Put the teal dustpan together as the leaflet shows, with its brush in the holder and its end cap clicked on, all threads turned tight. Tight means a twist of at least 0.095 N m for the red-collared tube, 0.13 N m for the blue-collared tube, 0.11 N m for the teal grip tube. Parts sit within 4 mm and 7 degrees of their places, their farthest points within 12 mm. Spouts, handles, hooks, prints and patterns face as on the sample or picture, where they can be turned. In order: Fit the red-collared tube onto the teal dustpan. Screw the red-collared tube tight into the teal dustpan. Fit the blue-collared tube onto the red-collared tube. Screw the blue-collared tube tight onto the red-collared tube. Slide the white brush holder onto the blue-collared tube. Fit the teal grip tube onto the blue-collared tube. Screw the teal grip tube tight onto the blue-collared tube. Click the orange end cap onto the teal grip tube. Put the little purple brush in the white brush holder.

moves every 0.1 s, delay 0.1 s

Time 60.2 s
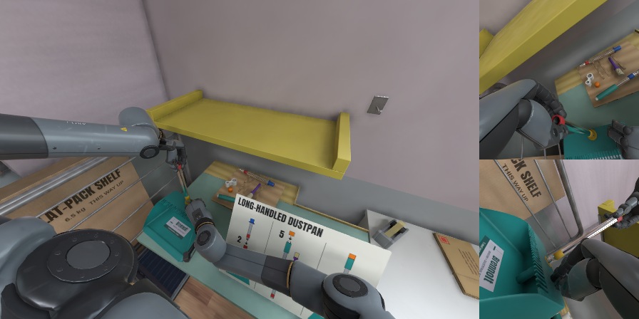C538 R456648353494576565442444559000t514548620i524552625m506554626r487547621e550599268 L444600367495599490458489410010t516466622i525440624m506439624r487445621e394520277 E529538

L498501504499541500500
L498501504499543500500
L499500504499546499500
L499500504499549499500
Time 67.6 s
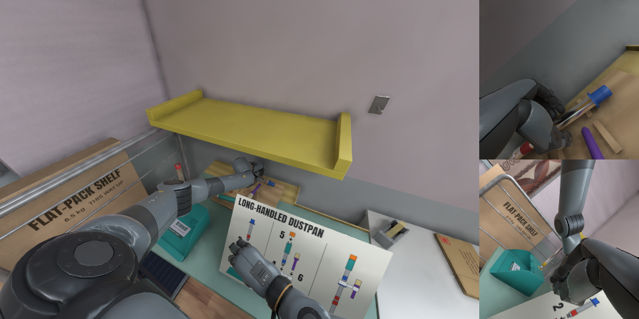C538 R496627299464575556439436547000t514540621i524549625m506551625r487551621e612590234 L527664420513598517443521421029t517477623i526431625m506431624r485431621e455593325 E529538

Lt499497500i500505500m500504500r500504500
L500500499t499497500i500505500m500504500r500505500
Lt500497500i500505500m500504500r500505500
Lt500497500i500505500m500504500r500505500
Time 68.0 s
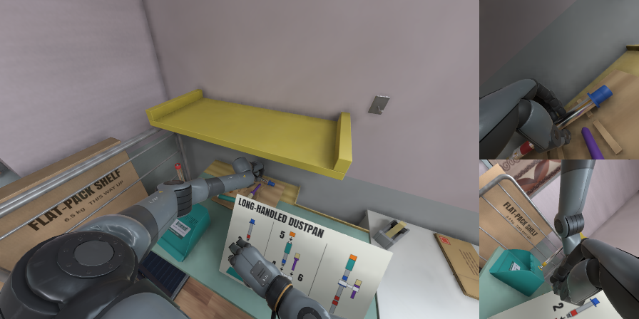C538 R496627299464575556439436547000t514540621i524549625m506551625r487551621e612590234 L526664420512598517444521420021t517474623i525437625m506436624r486437621e455594325 E529538

Ri500503500 Lt500497500i500505500m500505500r500502500
Lt500496500i499505500m500505500r500499500
Lt500501500i500501500m500502500
Lt501495499i500503498m500500499r500501500
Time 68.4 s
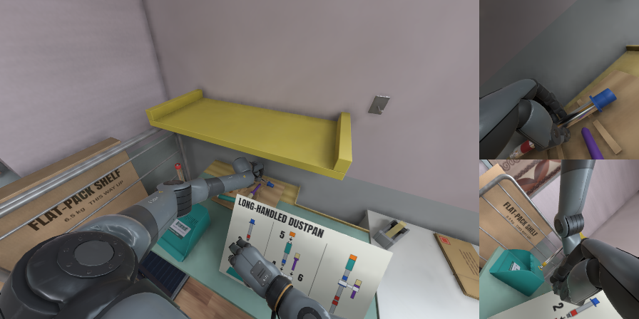C538 R496627299464575556439436547000t514540621i524549624m506551625r487551621e612590235 L527664420512598517444521420015t516472624i525441625m506440625r486438621e455594325 E529538

L500500501t501488497i499506497m500502498r500502499
L501500502t502482495i499509497m500504498r500503499
hold
Li499510497m500505499
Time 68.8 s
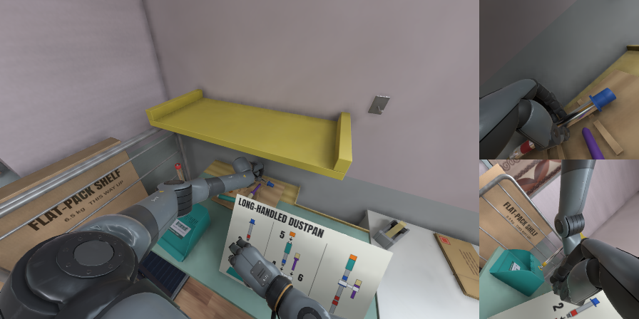C538 R496627299464575556439436547000t514540621i524549624m506551625r487551621e612590234 L527664420512598517444521420013t517470623i525442625m506440624r486439621e456593325 E529538

L500498500
L500497500
L500490500
L500482500
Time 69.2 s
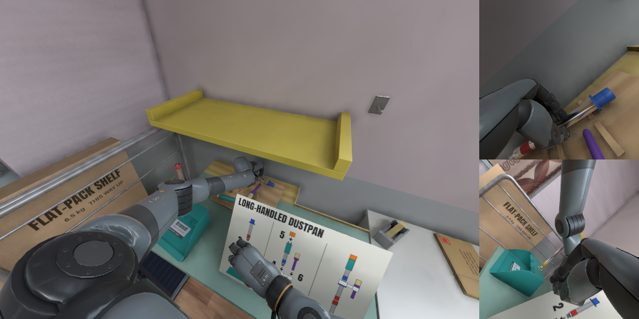C538 R496627299464575556439436547000t514540621i524549624m506551625r487551621e612590234 L527663420512598517444521420012t517470623i524442625m506440624r486440620e455593325 E529538

L500479500
L500479499e489490505
L500486500e492492504
Le498497502
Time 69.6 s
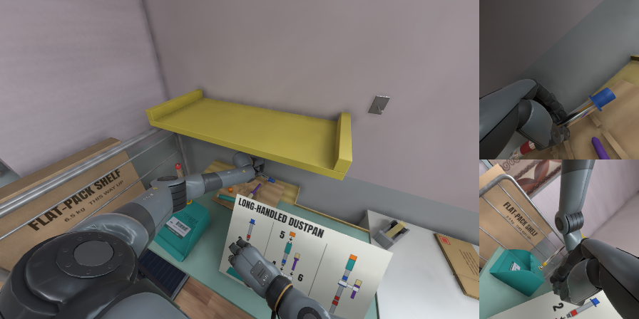C538 R496627299464575556439436547000t514540621i524549624m506551625r487551621e612590234 L527654420512598517444521420012t517470623i524442625m506441624r486440620e450589327 E529538

hold
L500499500
hold
hold
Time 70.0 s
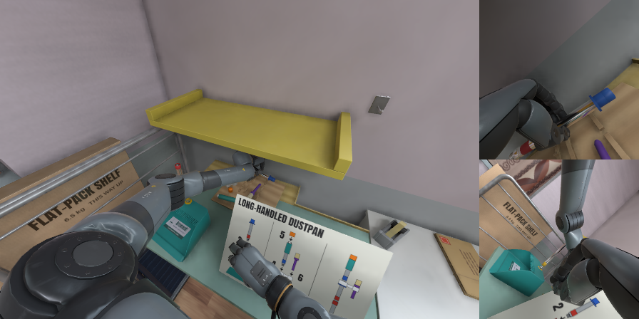C538 R496627299464575556439436547000t514540621i524549624m506551625r487551621e612590234 L527654420512598517444521420012t517470623i524442625m506441624r486440620e450589327 E529538

L494496498500497499500
L488491495500494498500
L480485491501491496500
L473480487502488493500
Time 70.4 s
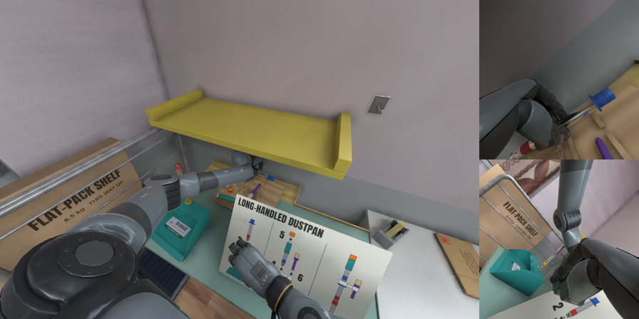C538 R496627299463575555439436547000t514540621i524549624m506551625r487551621e612590234 L523651419513597518449522417012t517470623i524442625m506441624r486440620e442591325 E529538

L468476484503486491500
L466474481504486490500
L466474479505488488500
L467475477506489487500
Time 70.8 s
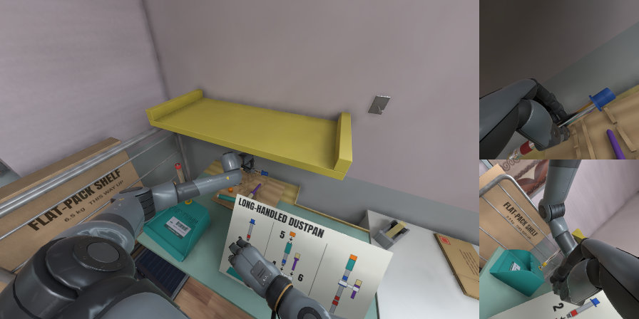C538 R496627299463575555439436547000t514540621i524549624m506551625r487551621e612590234 L510640412522594527471533410012t517470623i524442625m506441624r486440620e423596314 E529538

L469476473507491486500
L472476470508492485500e468515457
L474476467508494484500
L477476465507496484500
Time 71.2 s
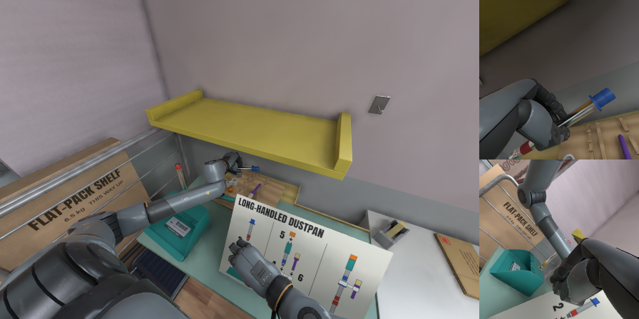C538 R496627299463575555439436547000t514540621i524549624m506551625r487551621e612589235 L497628400537583541491547412012t517470623i524442625m506441624r486440620e409602295 E529538

L479477463506498484500
L481477461506500484500
L481477461506502484500
L482476461506503484500
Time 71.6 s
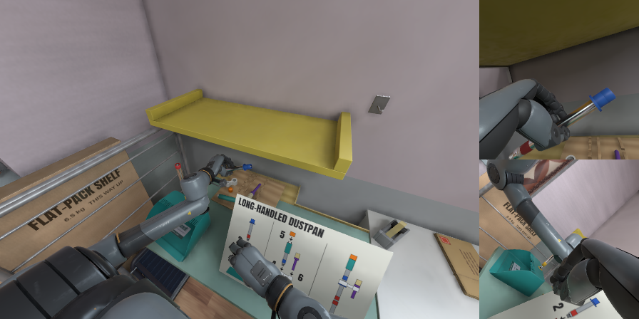C538 R496627299463575555439436547000t514540621i524549624m506551625r487551621e612589235 L488617384555568549505556417012t517470623i524442625m506441624r486440620e404609271 E529538

L483475462504504484500
L483475464503505484500m500504498r500501500
L481472467503506484500
L479469471502507484500
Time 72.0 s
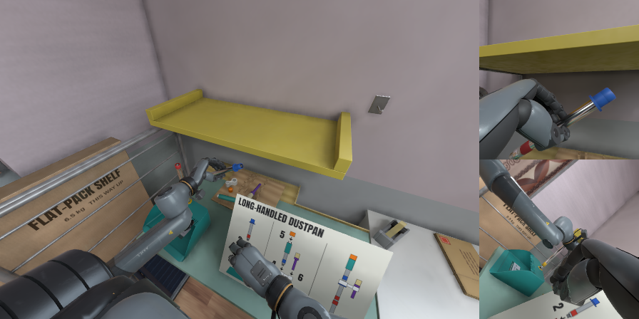C538 R496627299463575555439436547000t514540621i524549624m506551625r487551621e612589235 L481605368572550548513558420012t517470623i524442625m506441624r486440621e404609249 E529538

L478467476500507483500
L477464481499506483500
L479464486498505485500
L482466490497504487500
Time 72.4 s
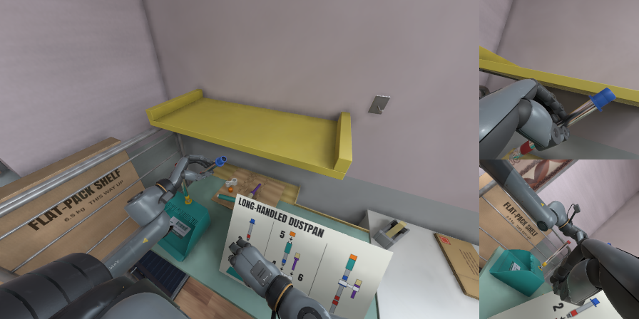C538 R496627299463575556439436547000t514540621i524549624m506551625r487551621e612589235 L472589357586531541519554418012t517470623i524442625m506441624r486440621e399601239 E529538

L486473494498503490500
L491480496498502493500
L496489498
L499496499
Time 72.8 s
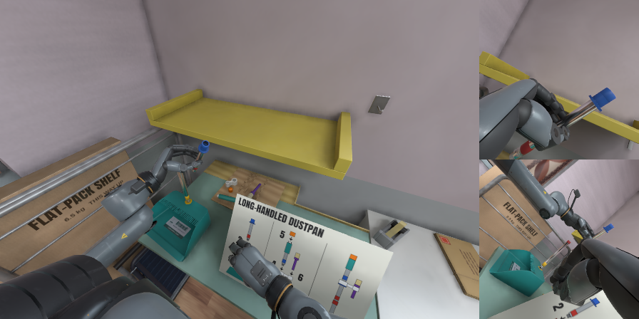C538 R496627299464575556439436547000t514540621i524549624m506551625r487551621e612589235 L467578354591521536522548415012t517470623i524442625m506441624r486440621e395596237 E529538

hold
hold
hold
R500496500e500496500 L500496500e503500500
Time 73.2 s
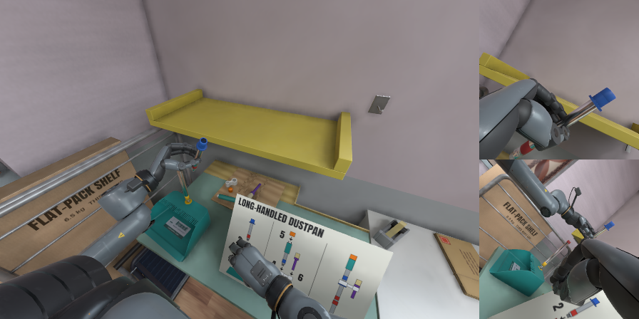C538 R496627299464575556439436547000t514540621i524549624m506551625r487551621e612589235 L467578354591521536522548415012t517470623i524442625m506441624r486440621e395596237 E529538

R500488500e500488500 L500489500e503492500
R500481500e500481500 L500482500e501482500
R500478499e500478500 L500477500e499478500
R500478499e500478500 L500477500e500478500
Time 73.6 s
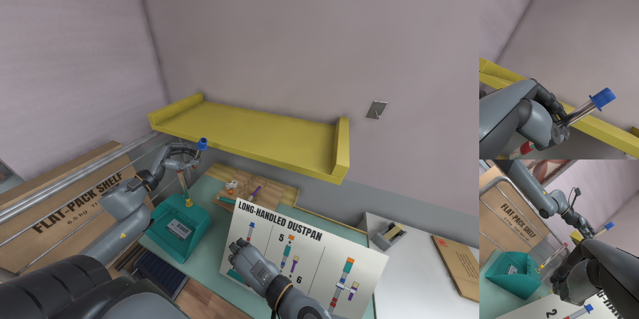C538 R496626299464575556439436547000t514540621i524549624m506551625r487551621e612589235 L467577354591521536522548415012t517470623i524442625m506441624r486440621e396596237 E529538

R500482500e500481499 L500482500e501481499
R500490500e499489499 L500490500e502489498
Re500497499 Le501497499
hold
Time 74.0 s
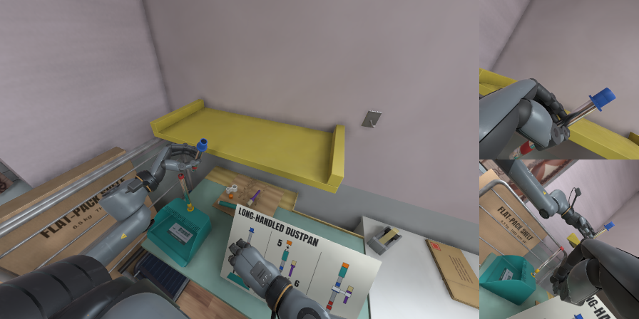C538 R496627299464575556439436547000t514540621i524549625m506551625r487551621e612590234 L467578355591521536522548415012t517470623i524442625m506441624r486440621e396597237 E529538

hold
hold
hold
B500500506
B500500521
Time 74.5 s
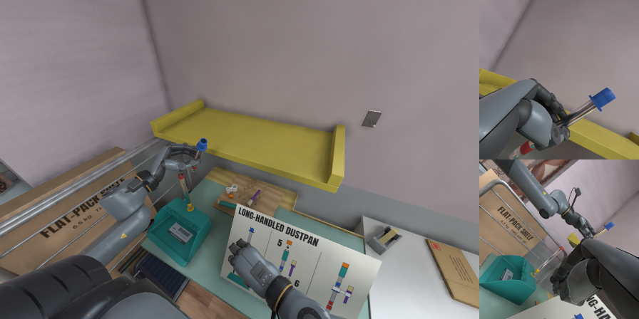C538 R496627299464575556439436547000t514540621i524549625m506551625r487551621e612590234 L467578355591521536522548415012t517470623i524442625m506441624r486440621e396597237 E529538

B500500538
L498500500 B500500545
B500500537
B500500518
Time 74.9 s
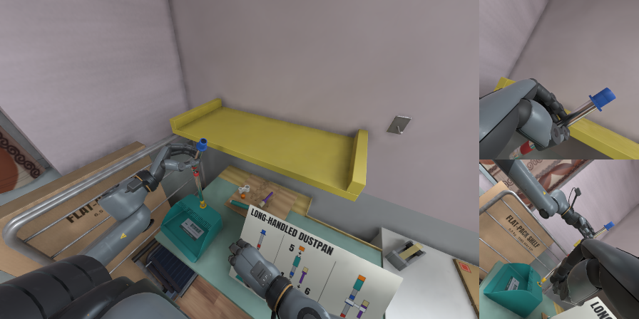C538 R496627299464575556439436547000t514540621i524549625m506551625r487551621e612590234 L467578354591521536522548415012t517470623i524442625m506441624r486440621e396597237 E529538

L503499499
L504499499
hold
hold
